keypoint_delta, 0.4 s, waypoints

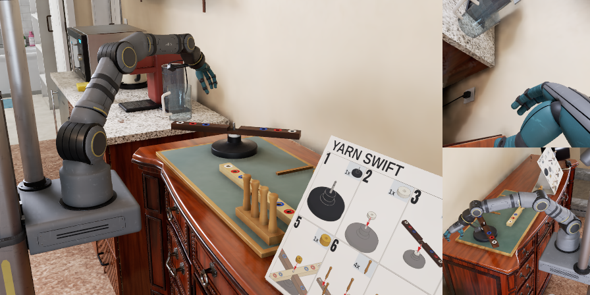R -48 399 1779, 32 95 0, 31 -10 95, 48, tips 13 9 104, 18 69 106, 3 69 106. Base. Camera 565, -1 33 94, 100 2 0

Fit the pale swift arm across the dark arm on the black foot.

R590510397496498492504502480t500500500i500500500m500500500 B500500500
